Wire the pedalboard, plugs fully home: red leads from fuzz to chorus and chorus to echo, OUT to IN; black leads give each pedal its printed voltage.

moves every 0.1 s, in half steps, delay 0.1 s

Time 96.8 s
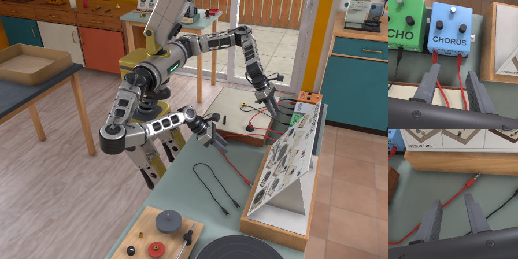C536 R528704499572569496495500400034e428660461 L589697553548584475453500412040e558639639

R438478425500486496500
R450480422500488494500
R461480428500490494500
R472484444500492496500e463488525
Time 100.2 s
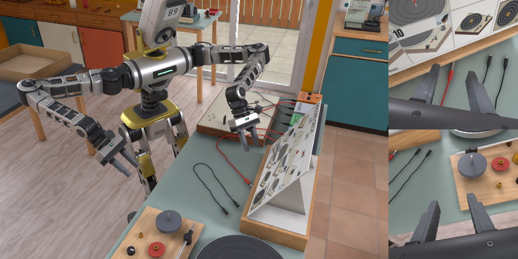C536 R445696460571564470460500408041e347647514 L554697491530584454416500446040e568639581

L497558497
L497570497500502500500
L495578496
L496580494
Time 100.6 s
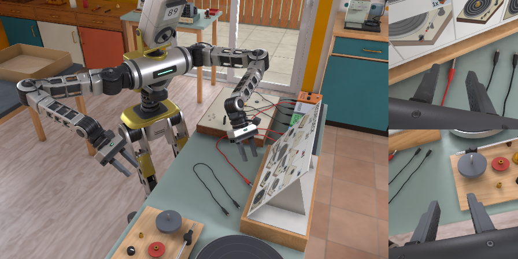C536 R445696460571564470460500408041e347647514 L553711490530584454416500446040e568646578

L497574497e493536485
L494562498e492524486
L497544497500502500500e496522494
L499530497e496518494
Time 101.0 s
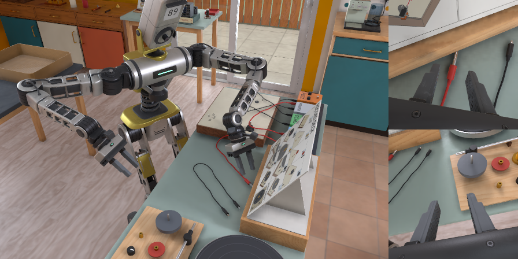C536 R445697460570564470460500408041e347647514 L552727489529584454415500447040e566653575

L498516499
hold
hold
hold
L503512497499504502489
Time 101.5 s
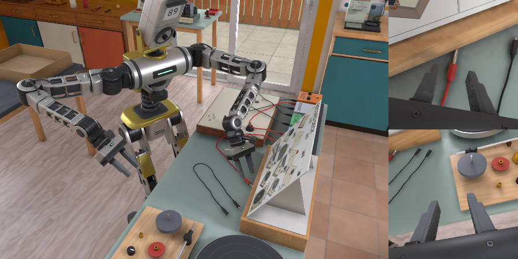C536 R445696460571564469460500408041e347647514 L552730489529584454415500447040e566656574

L505524493499508502485
L504530495500508500500
L501528496500506500500
L501524498
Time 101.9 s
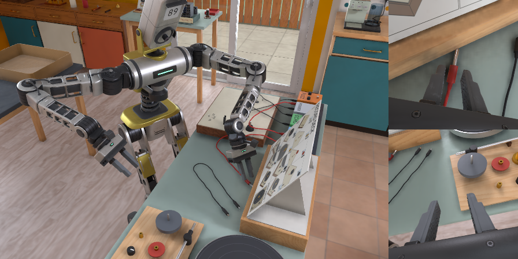C536 R446696460570564470460500408041e347647514 L552734488526584452413500451025e566658574

L500518500
hold
L500502500
L500500500500500500475
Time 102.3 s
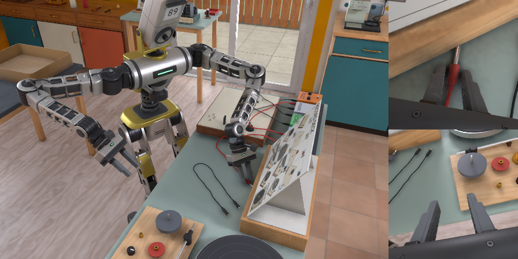C536 R445696460571564470460500408041e347647514 L552738488526584452412500452025e565661574

hold
hold
hold
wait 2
L492484514
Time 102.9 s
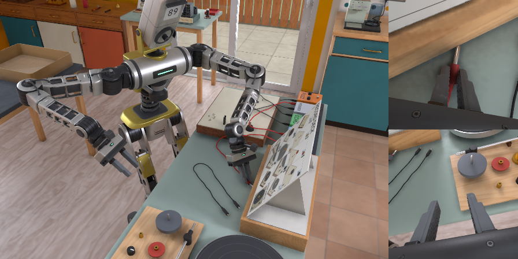C536 R445696460571564470460500408041e347647514 L552738488526584452412500452012e565661574

L487464529
L490438537500494500500
L497422542500484500500e520452527
L503426559501474498500e519454535
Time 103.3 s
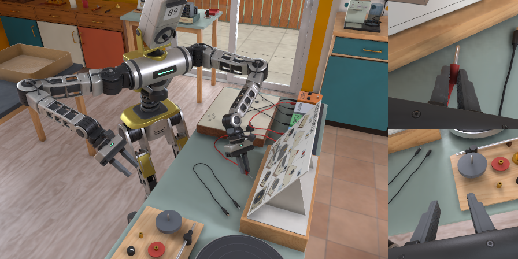C536 R445696460571564470460500408041e347647514 L550730493527584452413499450012e568657578

L513442578501468498500e519466541
L533464589500466500500e522478555
L551482592500466500500e525488569
L562494592500468500500e521496574
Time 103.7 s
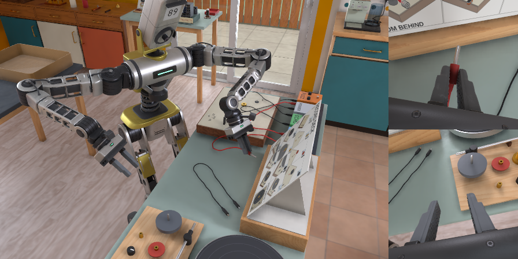C536 R445696460571564470460500408041e347647514 L555716512538583460428499430012e573649588

L565498593502470501500
L564498590502472501500
L564498590503474499500
L564500590501480498500e502502597
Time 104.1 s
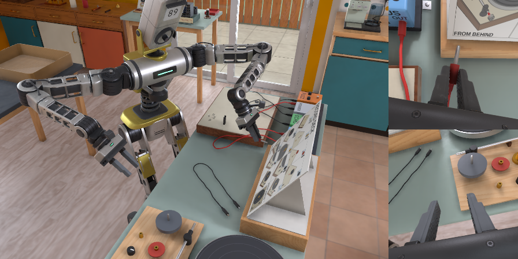C536 R446696460571564470460500408041e347648514 L567716530545583468444499417012e577649607

L562502590500484500500e494502600
L558502590500488500500
L558502590500494500500
L558502590500496500500
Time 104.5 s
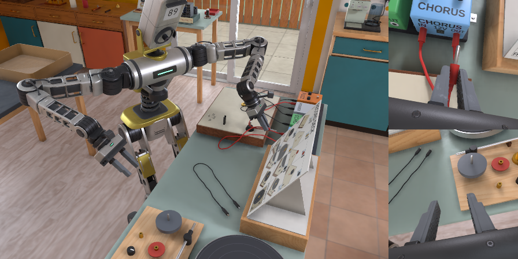C536 R445696460571564470460500408041e347647514 L582716553549583475455499411012e575650630

L558502590502494501500
L559500588503494499500
L561502589501494498500
L558506590500494500500
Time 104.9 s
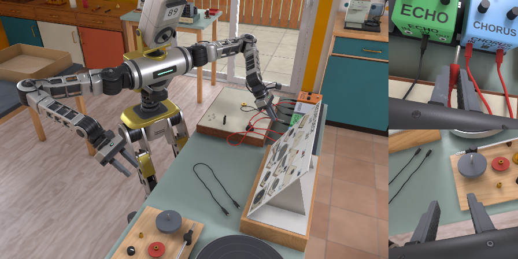C536 R445696460571564470460500408041e347647514 L594716570550584477458500409012e566654653

L555514587500494500500e447516561
L544536564e468510535
L530556535e490504509
L516556515
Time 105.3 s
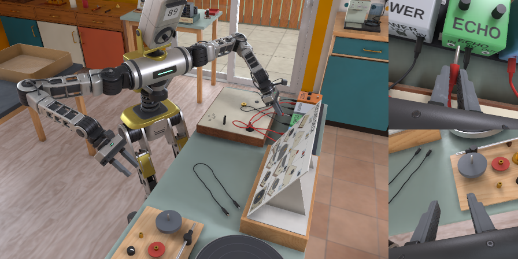C536 R445696460571564470460500408041e347648514 L606722589551584479462500408012e555657667

L507540503
L502526501
hold
hold
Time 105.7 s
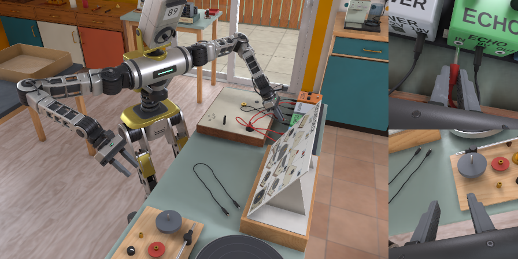C536 R445696460571564470460500408041e347647514 L608729590551583479462500408012e557657665

hold
hold
L497502501500498500500
L499500502
L503500499
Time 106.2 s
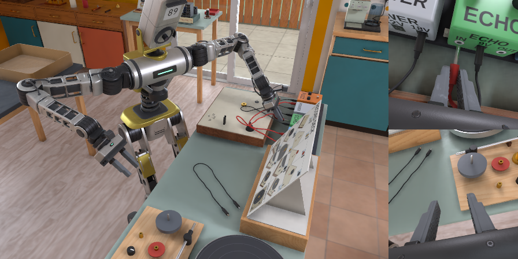C536 R445696460571564470460500408041e347647514 L607730590551583479462500407012e557657665

L508500496
L510500495
L510500497
L510500497
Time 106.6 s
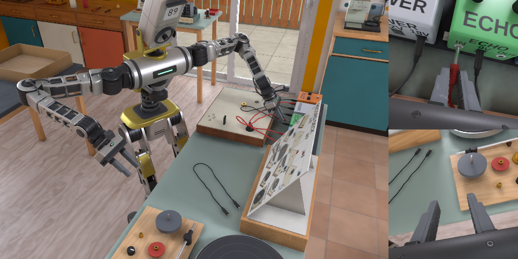C536 R445696460571564470460500408041e347647514 L609730589551583479463500407012e558657664

L510500495
L510500495
L510500495
L512500496
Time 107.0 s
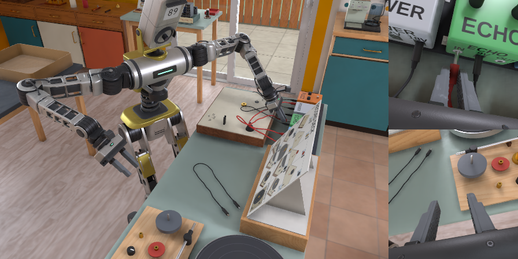C536 R445696460571564470460500408041e347647514 L611730589551583479462500407012e559657663

L513500494
L515500495
L513500494
L515500495
